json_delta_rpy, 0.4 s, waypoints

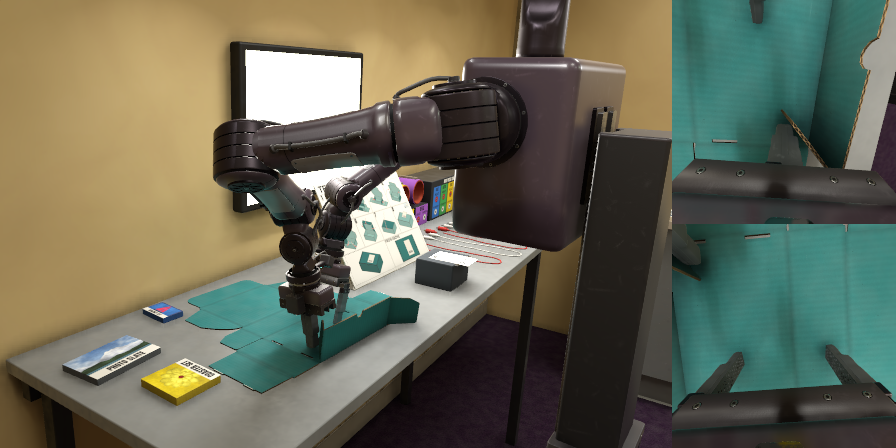R 520 -40 937, 0 26 -97, 100 0 0, 109. L 422 95 945, -11 -9 -99, -99 0 12, 0. Base. Camera -257 914 1474, 59 -77 -25, -79 -61 3

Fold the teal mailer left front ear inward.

{"right": {"position": {"x": -3.0, "y": 0.0, "z": -8.2}, "rotation": {"roll": 0.1, "pitch": 0.0, "yaw": 0.2}, "grip": 1.00}, "left": {"position": {"x": -26.4, "y": -25.6, "z": -0.6}, "rotation": {"roll": -0.2, "pitch": 0.1, "yaw": 0.2}}, "base": {"forward": -0.4, "left": -0.1, "turn_left": 0.0}}
